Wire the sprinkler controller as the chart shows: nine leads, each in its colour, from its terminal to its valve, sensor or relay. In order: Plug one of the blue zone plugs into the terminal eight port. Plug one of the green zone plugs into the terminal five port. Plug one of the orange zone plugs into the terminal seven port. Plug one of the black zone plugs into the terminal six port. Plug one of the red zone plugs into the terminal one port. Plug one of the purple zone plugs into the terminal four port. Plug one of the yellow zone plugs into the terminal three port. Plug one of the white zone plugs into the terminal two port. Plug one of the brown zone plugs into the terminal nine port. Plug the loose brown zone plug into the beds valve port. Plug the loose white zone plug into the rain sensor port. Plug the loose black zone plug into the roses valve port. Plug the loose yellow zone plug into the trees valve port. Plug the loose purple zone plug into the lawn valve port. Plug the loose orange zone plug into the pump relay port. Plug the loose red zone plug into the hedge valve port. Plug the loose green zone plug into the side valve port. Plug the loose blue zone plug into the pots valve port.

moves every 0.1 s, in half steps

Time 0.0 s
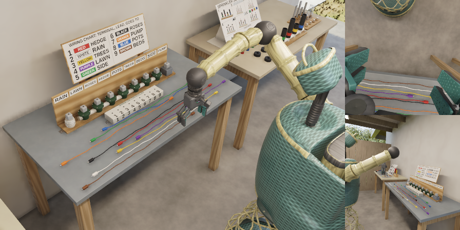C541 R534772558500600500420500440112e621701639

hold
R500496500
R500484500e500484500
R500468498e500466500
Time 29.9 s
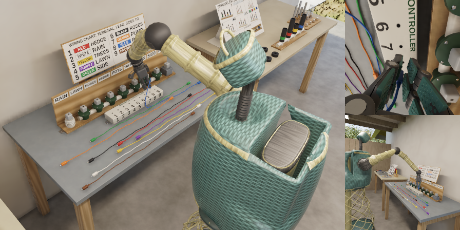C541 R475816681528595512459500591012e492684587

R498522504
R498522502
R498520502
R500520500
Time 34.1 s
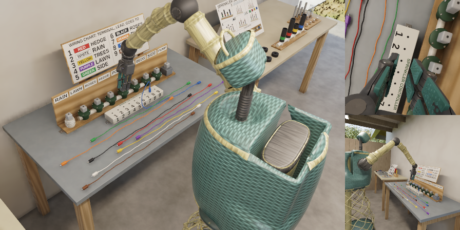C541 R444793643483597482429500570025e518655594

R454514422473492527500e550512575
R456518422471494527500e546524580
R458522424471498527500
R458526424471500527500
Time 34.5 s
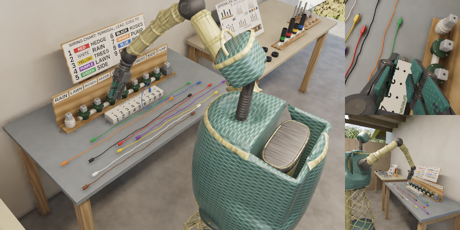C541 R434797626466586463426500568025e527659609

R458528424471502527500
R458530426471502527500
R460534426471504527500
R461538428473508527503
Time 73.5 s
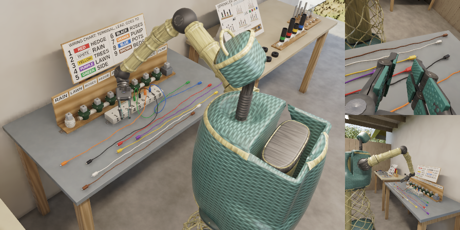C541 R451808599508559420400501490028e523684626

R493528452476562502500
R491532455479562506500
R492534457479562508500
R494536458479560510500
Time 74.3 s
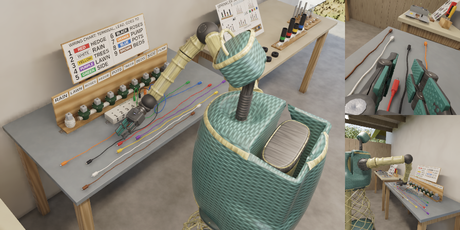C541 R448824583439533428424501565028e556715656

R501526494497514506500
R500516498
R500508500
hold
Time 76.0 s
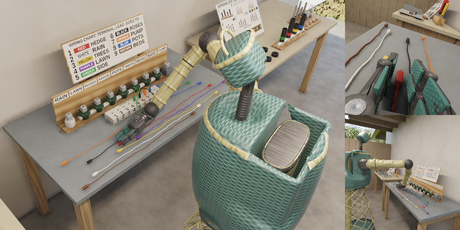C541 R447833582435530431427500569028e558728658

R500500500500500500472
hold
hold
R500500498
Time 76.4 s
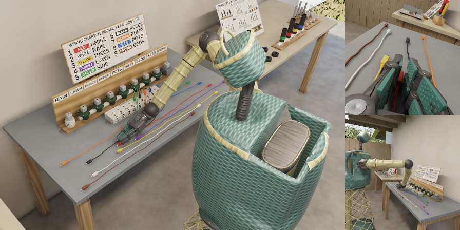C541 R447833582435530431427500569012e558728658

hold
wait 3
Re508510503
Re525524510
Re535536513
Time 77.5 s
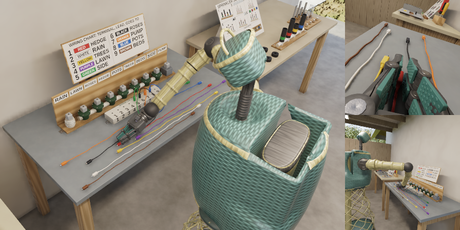C541 R447833582435531431428500569012e567737661

R500472504506502495500
R499460506511504489500
R497450506518506482500e493408491
R495444509524508476500e484386481
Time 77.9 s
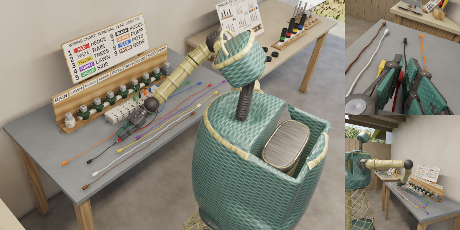C541 R447825583435541436430500571012e568726661

R493442515525510473500e471366469
R490446519525510473500e451346451
R488448521523508474500e435334428
R486450523523508472500e424328405
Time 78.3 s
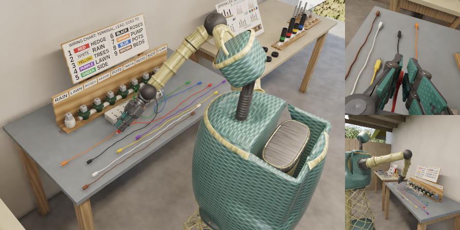C541 R446815586439560447434500576012e560696652

R485454530523510472500e418330386
R483456534523510472500e412342368
R481458536523510472500e411360354
R478462538523510470500e412382346
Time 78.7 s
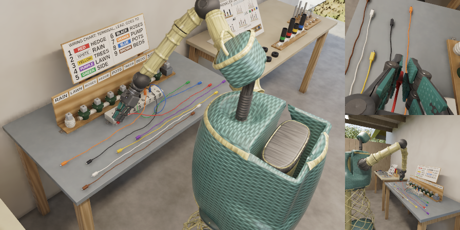C541 R443804594452580464441501581012e544664627

R476466541523510470500e412408346
R474472545523510470500e413432350
R471476549523510468500e411458358
R469484551521510466500e406482365
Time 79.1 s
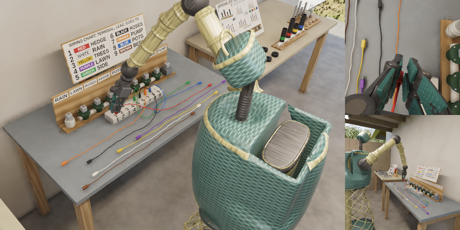C541 R437797604469593480447500585012e527649597

R469492553521510466500e405506377
R467504552521510466500e405528391
R469516549521512466500
R470528545519512466500e403564419
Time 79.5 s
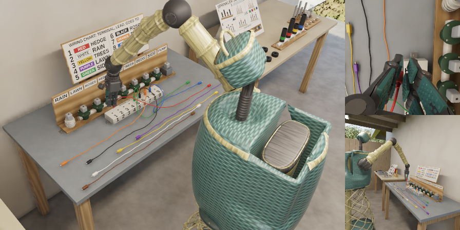C541 R431798615492600495454501589012e507654575

R472536541519510466500e417576452
R476544537519508466500e432582483
R479550530517508466500e442586504
R484548524513508473500e453578513
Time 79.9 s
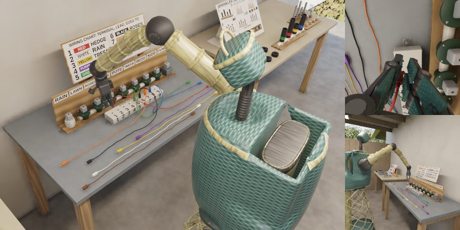C541 R426806623517598507461500592012e493671570

R487546515510506479500e466566518
R493534507507504487500e480546518
R498522504503502494500e491526515
R502510502e499510510
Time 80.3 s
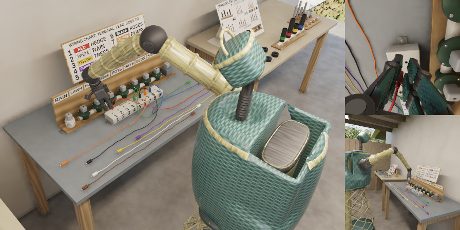C541 R424814626528595511464500593012e488681574

R502504500e501502506
hold
hold
R500502502
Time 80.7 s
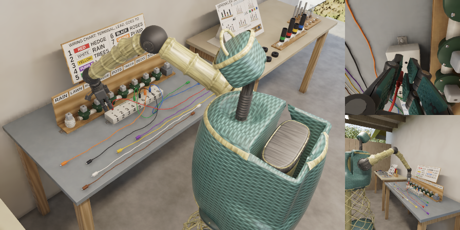C541 R424814626528595511464500593012e488681575

R498506504
R497514508
R497520510
R497522510
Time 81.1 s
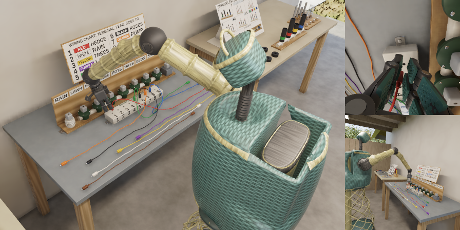C541 R424817627528595511464500593012e487684576

R499520508
R500520504
R500520500
R498520500
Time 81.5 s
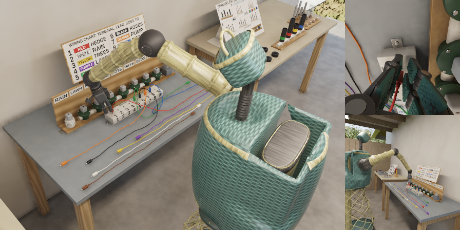C541 R423822629528595511464500593012e486687577

R500522500
R500524500
R498526498
R500524500
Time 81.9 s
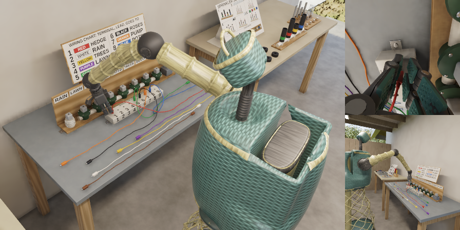C541 R423824629529595511464500593012e485690577

R502522500
hold
hold
R502514500
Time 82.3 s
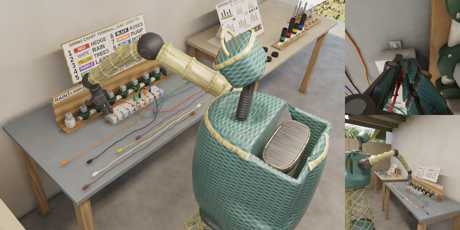C541 R423824629529595512464500593012e484690577

R502508500
R502504500
R502500500498500502510
hold
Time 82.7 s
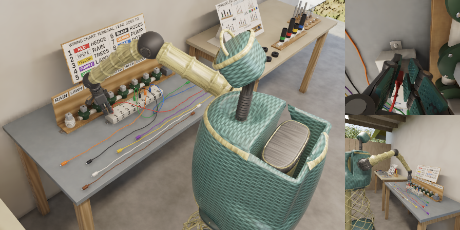C541 R423824629528595511464500593022e485689577

hold
hold
R498498498
hold
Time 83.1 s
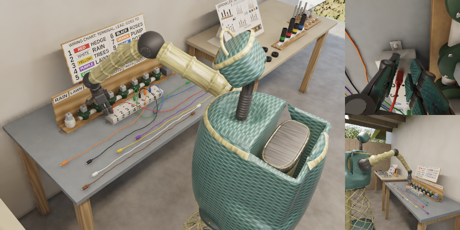C541 R423824628528595511464500593022e485689577

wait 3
R502500500
R502500502
hold
R502500502
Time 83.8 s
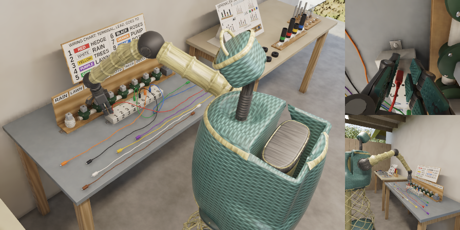C541 R423824629528595511464500593022e485689577

hold
hold
R496488498
R492474497
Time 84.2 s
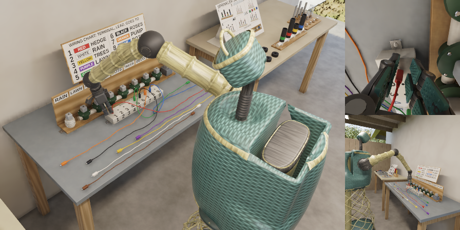C541 R423822629528595511464500593022e485689577

R483454492e510478495
R479434488500496502500e516464494
R479416486497488508500
R486408479491478515503
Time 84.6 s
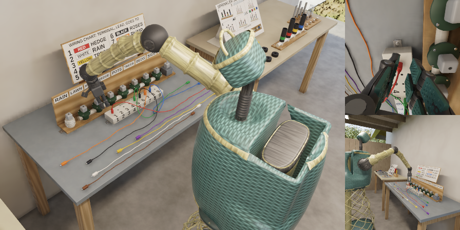C541 R419807626523597511458500591022e489680576

R505414471486470523500
R528430463481464530500
R554452456474462537500e614400571
R572474453468464539500e621418584
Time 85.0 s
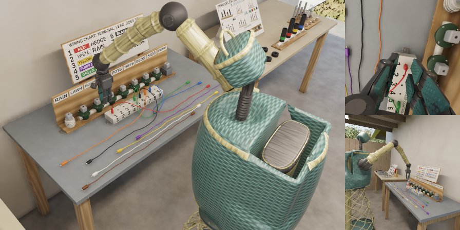C541 R424795619502600502438500579025e507659583

R580498452464470538500e616448599
R580514456463476534500e614480617
R574524460463482532500e612510632
R569530465461488532500e608534638
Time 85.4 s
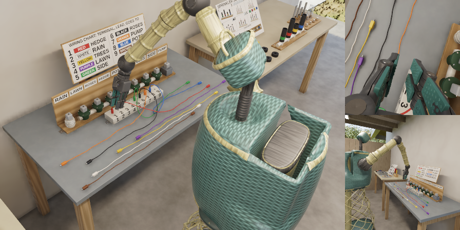C541 R442797608475593472424499565025e531652605

R567532469461492530500e609556642
R563536472463494528500e608578640
R560542472463498528500e608598634
R556544472463502528503e607614626
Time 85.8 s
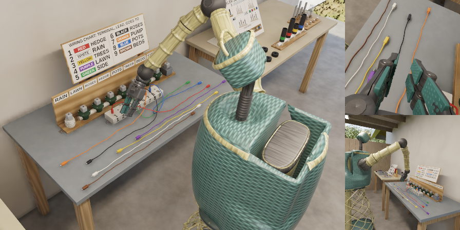C541 R455805602458575449422499563025e553667633

R554546475465504528500e606628616
R550550477465508528500e607642604
R546554477467510527500e601652588
R542560480469512527500e596654573
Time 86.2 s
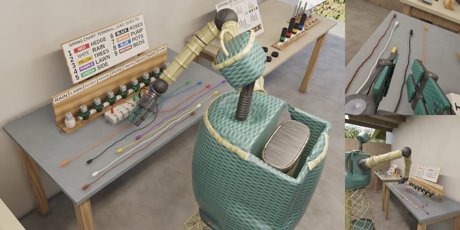C541 R465815597442551436426499567028e575695655

R538562482471514527500e584654556
R531562487476514522500e566642538
R521556492481510516500e553616525
R512540495489506509500e525576512
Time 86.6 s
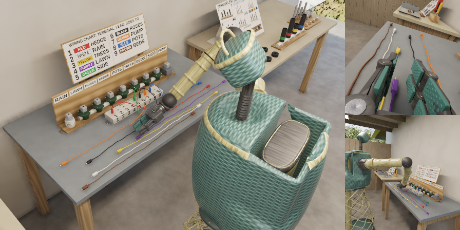C541 R470827595431532435431500573028e589723664

R506526497e511536505
R502512498
hold
R500500498
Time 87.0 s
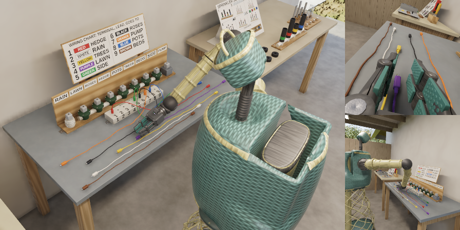C541 R471829594430531435432500573028e590727664

hold
hold
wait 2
R498500498
hold
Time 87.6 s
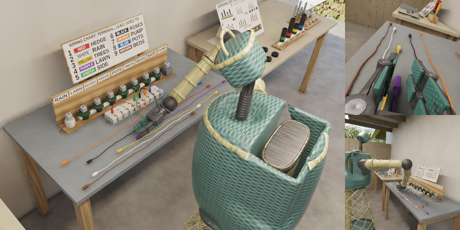C541 R470829594430531435432500573028e590727664

hold
hold
R500500500500498500500
R502504500500496500500
R502508500500494500500
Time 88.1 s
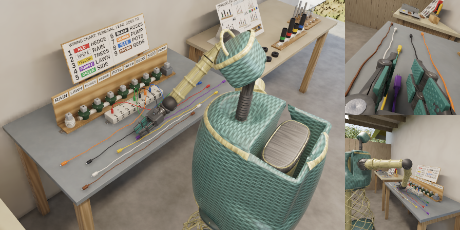C541 R471829594431530434431500572028e589727664

R500512500500494500500
R500514500500494500500
R500514500
R500510500
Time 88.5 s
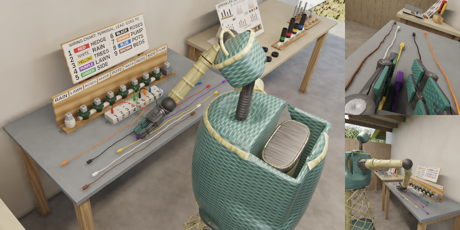C541 R471832594434530432428500570028e585727664

R500506500
hold
R498502498
R498502498502500500472
hold
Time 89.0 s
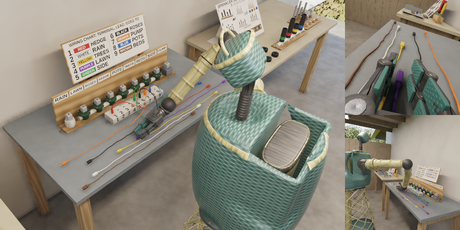C541 R471833594434530431428500569025e585727664

hold
R498500500500500500500
hold
hold
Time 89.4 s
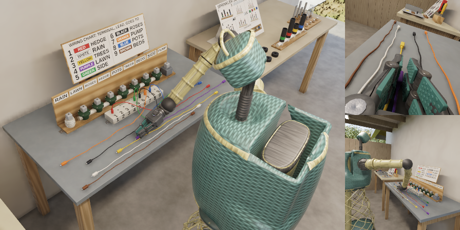C541 R470833594434531431428500569012e584727664

hold
R500494500502500500500
R500484500504502498500
R500468504507504491500
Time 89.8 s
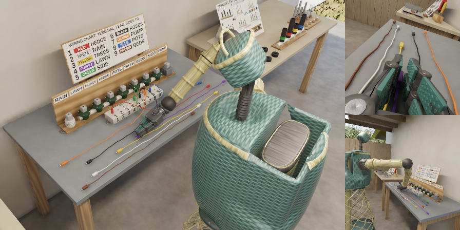C541 R471831595434533433429500570012e585726664

R499454506513504487500
R497444512520506480500e502408484
R494438517524508476500e500392476
R490438523525510473500e480370464
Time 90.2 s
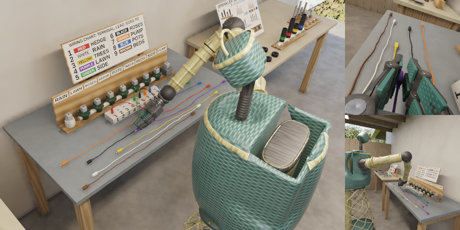C541 R470819598436551442433500574012e587708661

R489440529525510471500e454352446
R485444536525510469500e432340426
R482448540525510469500e419340410
R480454542525510469500e407350395
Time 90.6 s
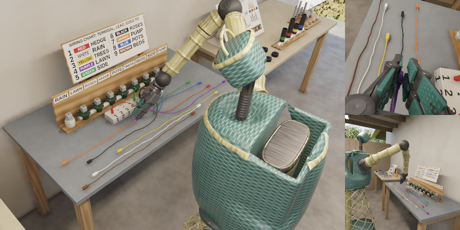C541 R467809605444570455438501578012e576677647

R480456546525510469500e402364381
R477462551523510470500e397384374
R475466553523510470500e395404372
R471472555523510468500e391428372
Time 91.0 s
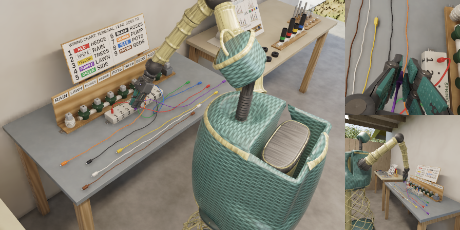C541 R462799617461588474445500583012e556652623

R472476557523510466500e391450378
R470484559521510466500e390474388
R470494561521510466500e383494391
R470506561521510466500
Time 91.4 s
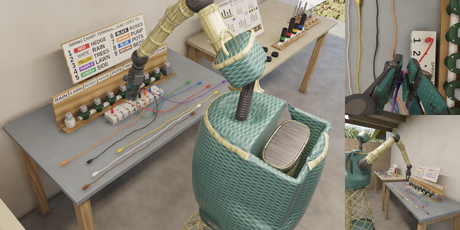C541 R456797630482598489451501587012e534646600

R468514559521510466500
R467522556521510466500
R469532551519510464500
R472542545519510464500
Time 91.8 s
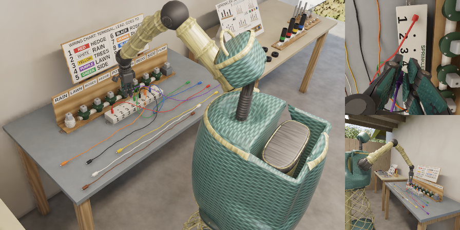C541 R450802642507600502458501591012e508657581

R474550541517510466500
R479550530515508470500e427588475
R486548520512506477500e454572501
R493538513509504485500e473550507
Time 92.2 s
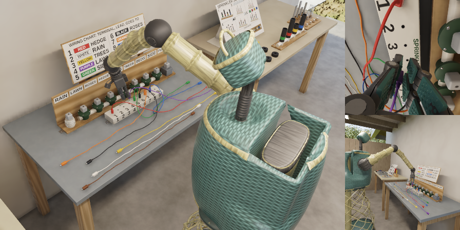C541 R446812648527596510464500593012e492675576

R497526506e484530504
R498512502502500498500
hold
R502502500
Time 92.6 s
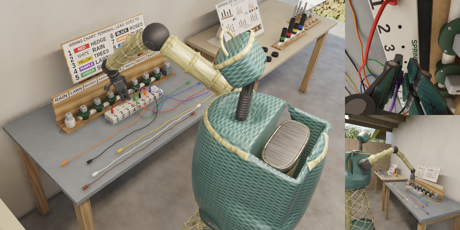C541 R446814649529595512464500593012e490679577

hold
R500500500
hold
hold
R500498500
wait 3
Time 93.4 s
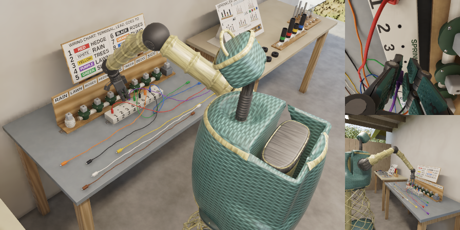C541 R446814649529595511464500593012e490679577

R498502502
R498508504
R499514506
R497518508
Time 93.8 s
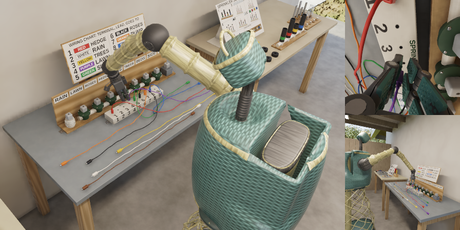C541 R446817650529595511464500593012e490681578

R497520506
R496522504
R498520502
R500518500
